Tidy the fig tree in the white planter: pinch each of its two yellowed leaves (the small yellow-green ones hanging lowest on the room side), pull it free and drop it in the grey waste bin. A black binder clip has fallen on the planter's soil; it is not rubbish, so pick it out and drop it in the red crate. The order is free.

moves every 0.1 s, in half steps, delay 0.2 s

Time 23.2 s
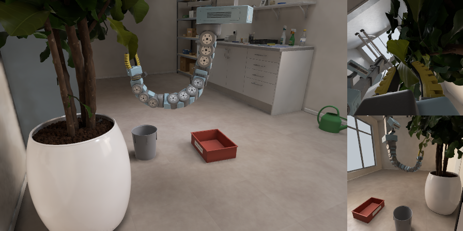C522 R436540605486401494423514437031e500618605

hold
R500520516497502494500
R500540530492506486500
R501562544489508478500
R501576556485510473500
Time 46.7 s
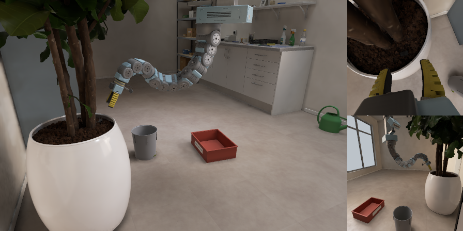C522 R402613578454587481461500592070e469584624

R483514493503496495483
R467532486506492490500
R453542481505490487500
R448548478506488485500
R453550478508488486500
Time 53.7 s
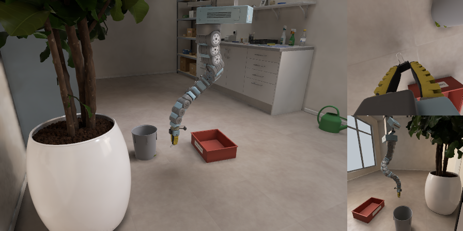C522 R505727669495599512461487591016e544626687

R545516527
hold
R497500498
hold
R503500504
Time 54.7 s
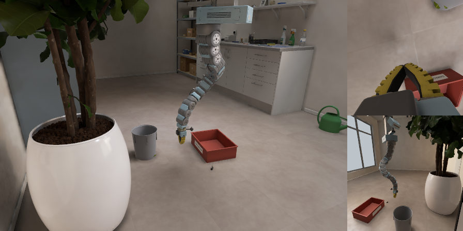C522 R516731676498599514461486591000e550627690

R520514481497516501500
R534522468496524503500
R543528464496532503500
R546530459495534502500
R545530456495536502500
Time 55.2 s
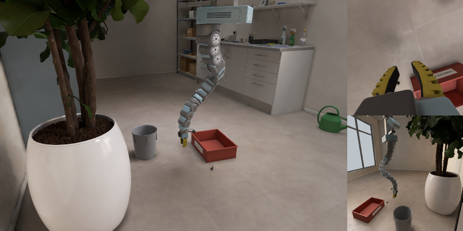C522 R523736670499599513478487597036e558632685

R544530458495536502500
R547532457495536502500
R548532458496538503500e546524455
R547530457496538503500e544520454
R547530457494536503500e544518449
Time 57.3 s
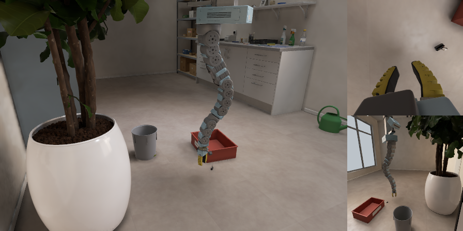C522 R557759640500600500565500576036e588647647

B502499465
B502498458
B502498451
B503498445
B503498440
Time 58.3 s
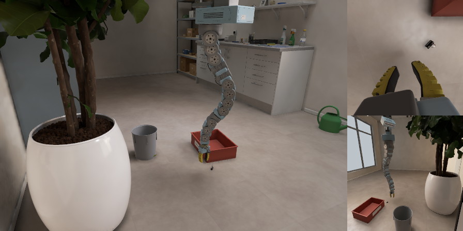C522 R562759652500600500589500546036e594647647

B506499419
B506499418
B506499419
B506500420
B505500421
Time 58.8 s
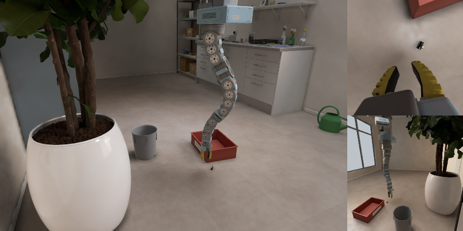C522 R568759659500600500599500517036e596647645

B505500423
B505501427
B505501431
B504501435
B503501440
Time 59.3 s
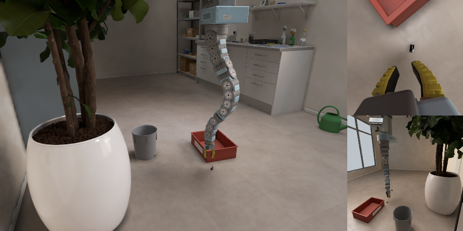C522 R575759664500600500599500487036e598647642

B503501446
B503501452
B502501459
B502501466
B502501473
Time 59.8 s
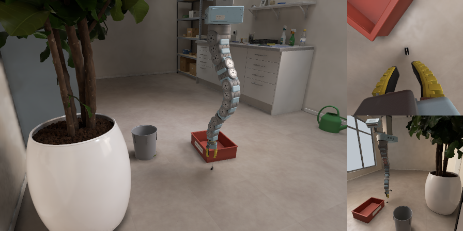C522 R580759666500600500594500467036e598647640

B501501481
B500500489
hold
hold
hold
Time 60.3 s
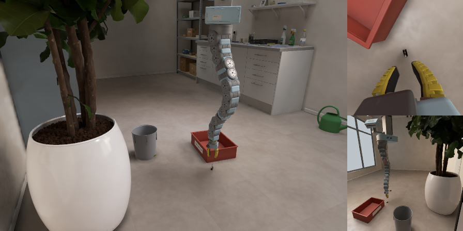C522 R582759666500600500591500459036e597647639

hold
hold
hold
R500502500
R500504500
R500504500
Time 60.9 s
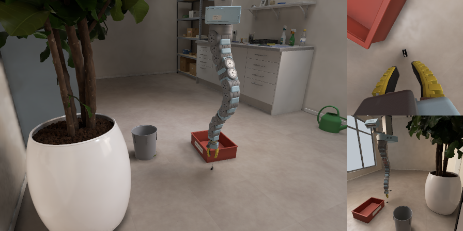C522 R582759666500600500591500459036e597647639

hold
hold
R501516503500500500488
R503536504
R501546507
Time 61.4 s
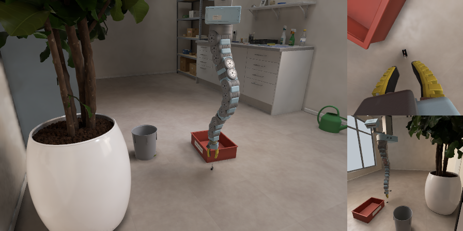C522 R582760666500600500591500459036e597648640

R503550502
R504546500e478526543
R503538502e480522539
R502528501e480516537
R500520500e482510533
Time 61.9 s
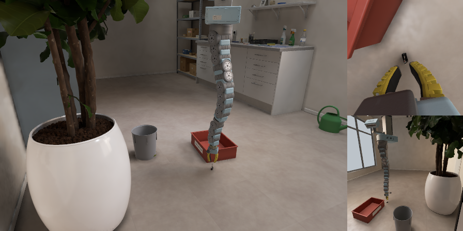C522 R583774667500600500591500459025e590655652

R499516502e480508537
R501514498e479506538
hold
R499502502
hold
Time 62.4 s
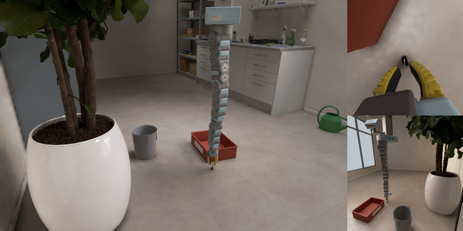C522 R583779667500600500591500460025e585657661

hold
R503504502501500498500
R502504501
R495502504
hold
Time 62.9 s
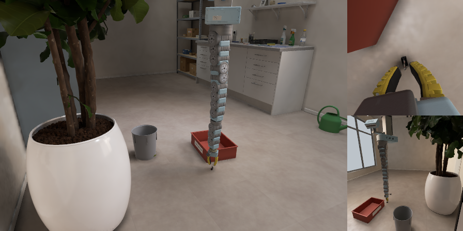C522 R583779667501600500591499459025e583658664

hold
hold
hold
R498500499500500500475
hold
R500500500
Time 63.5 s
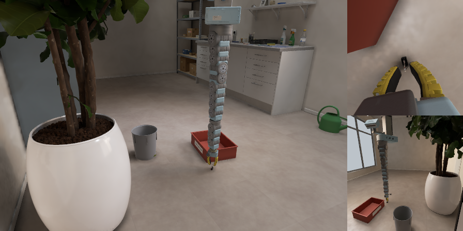C522 R583779667501600500591499460025e583658665

hold
hold
hold
hold
hold
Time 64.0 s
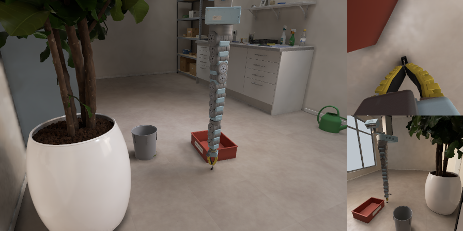C522 R583779667501600500591499459000e583657664

hold
R499498502e496498511
R499496502e493496517
R499494502e497494510
R501494498e499494502
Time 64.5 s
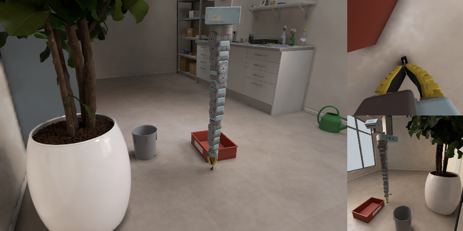C522 R583779667501600500591499460000e583657666

R501492498e501492498
R500492500e501492498
R499492502e500492500
R500494500e500494500
R500496500e500496500
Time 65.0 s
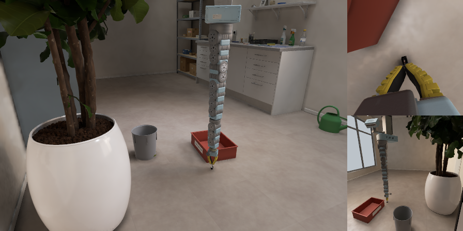C522 R583777667501600500591499460000e583655666

Re500498500
hold
hold
R503498502
R503492502e532496454
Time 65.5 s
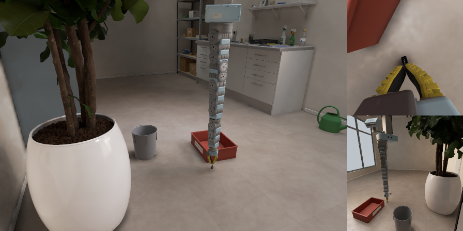C522 R583776667501600500591499460000e583655666

R499484502e548492430
R499478490
R501478489
R497478501
R495468509
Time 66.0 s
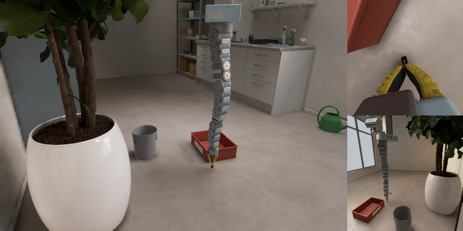C522 R583773666501600500591499459000e590653655

R501460498
R506454494
R501444498
R500438500
R501434498
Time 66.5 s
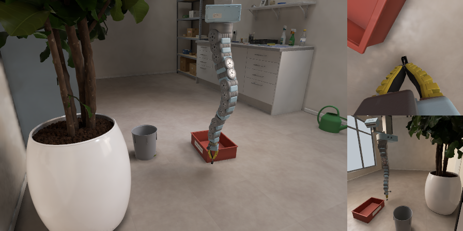C522 R583760667501600500591499460000e598646643

R501430503
R504432509
R507438524502500501500e533470493
R511452547504500500500e534480517
R516468566505500498500
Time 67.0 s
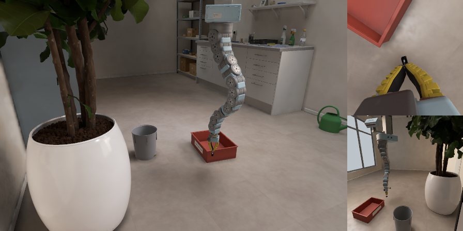C522 R583741669500600501591500460000e606637635

R514484581505500498500
R516494587505500498500
R519498586506500497500
R521500582506500497500
R519500581505500498500e512504564
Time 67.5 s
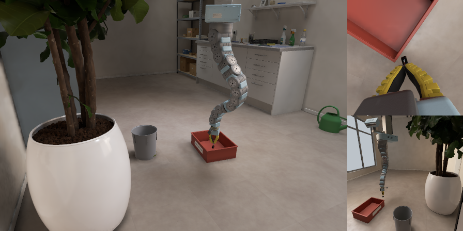C522 R587737691501600506592501460000e611637649

R516500587507500499500e511504568
R516504587507500499500e504506564
R516512578505500498500e497508560
R512526566505500498500e489514553
R508538552505498498500
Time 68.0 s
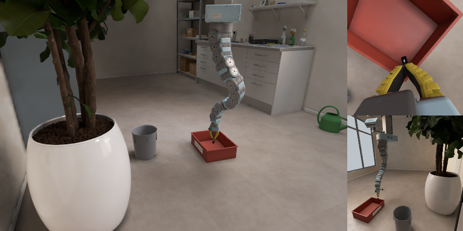C522 R592738713502599511591503460000e613638667

R507552533
R504562518503500499500
R502564505
R498562499
R497556496
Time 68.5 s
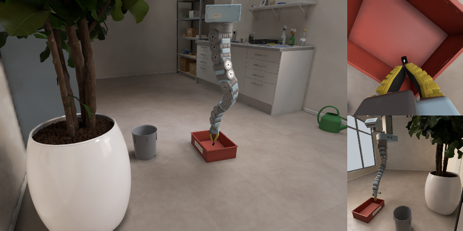C522 R594753723502599513592504460000e605645679

R497546498
R497526498
hold
hold
R505500496
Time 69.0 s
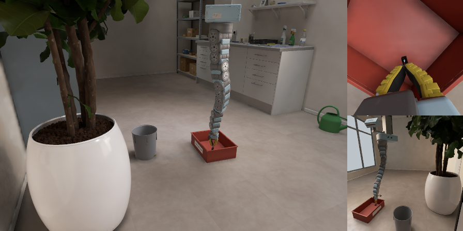C522 R593763723502599514592504460000e597649686

R500500500500500500534
R500500500
hold
hold
R500496500
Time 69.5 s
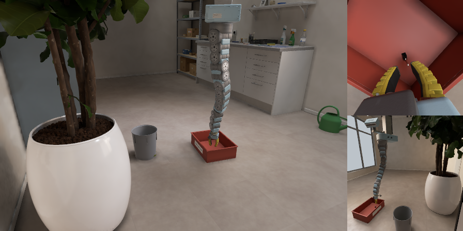C522 R594763722502599514592503460041e597649685

R499480497
R501462494500500500540
R500448491500500500540
R497440494502500501540e544474462
R494434494501500503528e544470465
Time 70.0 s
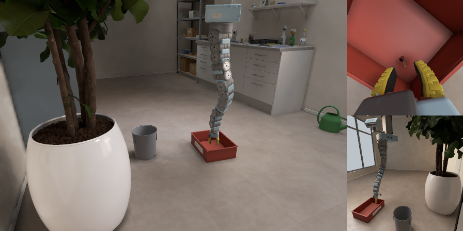C522 R594755721503599513592503460063e603646678

R496428491499500502500e541466468
R496424491e537464470
R494428490e532464475
R495438493
R496452495
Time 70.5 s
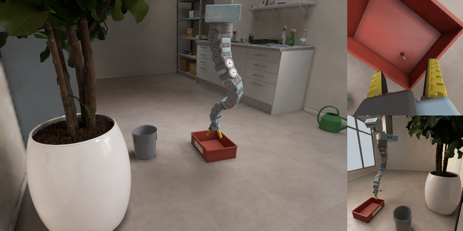C522 R593735718503599514592503460092e614637670

R499472497
R496488503
hold
hold
hold
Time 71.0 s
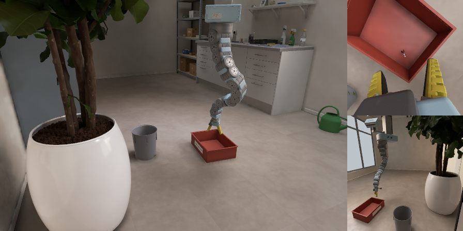C522 R593728718502599514592503460092e617633668

hold
hold
hold
hold
hold
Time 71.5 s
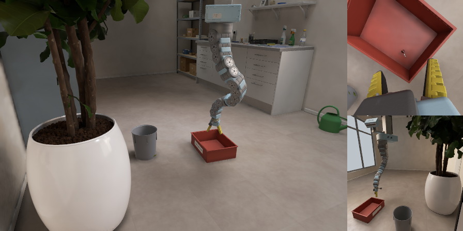C522 R593728718502599514592503460092e617633668

hold
hold
hold
hold
hold
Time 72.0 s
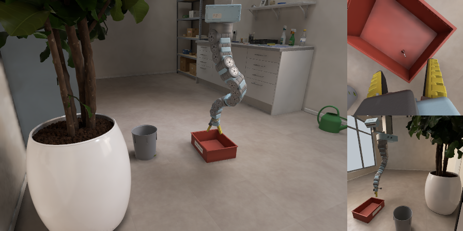C522 R593728718502599514592503460092e617633668

done
